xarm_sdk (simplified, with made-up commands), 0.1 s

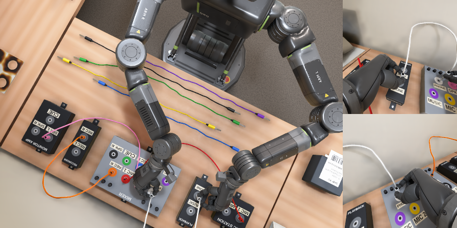R 763 76 110, 49 46 -74, 70 -71 2, 2, tips 15 34 124, 16 57 125, 7 44 65, -10 42 58, -21 41 52. L 698 242 109, 40 -55 -74, -82 -57 -2, 1, tips 15 -36 124, 16 -59 126, 7 -45 65, -10 -43 57, -22 -41 52. Base. Camera 584 55 1150, -10 -4 -99, -45 89 1
right.set_servo_cartesian([763.1, 76.3, 109.6, 178.4, -41.9, 45.9])
right.set_gripper_position(15)
right.move_thumb(15.0, 34.1, 123.9)
right.move_index(15.9, 57.3, 125.4)
right.move_middle(6.7, 44.3, 64.5)
right.move_ring(-9.8, 42.4, 57.9)
right.move_little(-21.4, 41.4, 51.9)
left.set_servo_cartesian([698.4, 241.6, 109.1, -178.7, -42.6, -56.0])
left.set_gripper_position(12)
left.move_thumb(15.4, -35.5, 124.0)
left.move_index(16.0, -59.0, 125.5)
left.move_middle(6.9, -44.9, 64.9)
left.move_ring(-9.7, -42.7, 57.2)
left.move_little(-22.0, -41.0, 52.1)
base.move(0.0, 0.0, 0.0)

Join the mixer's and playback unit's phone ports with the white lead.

right.set_servo_cartesian([764.6, 77.6, 104.3, 178.6, -42.9, 45.7])
right.set_gripper_position(0)
right.move_thumb(15.3, 40.8, 121.9)
right.move_index(16.9, 50.8, 123.3)
right.move_middle(6.7, 44.3, 64.7)
right.move_ring(-10.0, 43.0, 57.1)
right.move_little(-21.0, 41.5, 51.9)
left.set_servo_cartesian([698.1, 243.1, 104.6, -178.8, -42.6, -55.9])
left.set_gripper_position(0)
left.move_thumb(16.0, -40.9, 122.6)
left.move_index(16.9, -53.0, 123.9)
left.move_middle(6.8, -44.9, 65.0)
left.move_ring(-9.7, -42.8, 57.2)
left.move_little(-21.8, -41.0, 52.2)
base.move(0.0, 0.1, 0.0)
